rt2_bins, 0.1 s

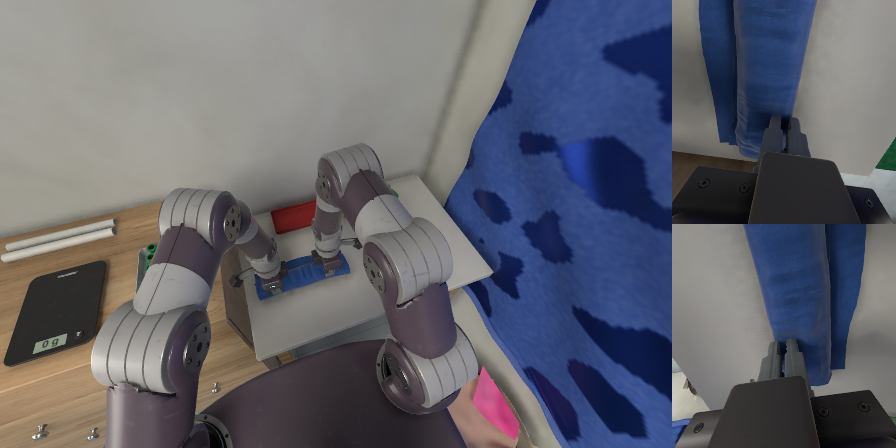R 422 -152 39, -1 0 -100, 100 -2 -1, 9. L 420 16 39, 1 0 -100, -100 3 -1, 9. Base. Head -20 52. Camera 12 -26 825, 58 -21 -79, -34 -94 0

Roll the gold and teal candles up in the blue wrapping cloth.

0 129 128 130 128 128 128 230 128 128 131 128 128 128 229 128 128 128 128 128
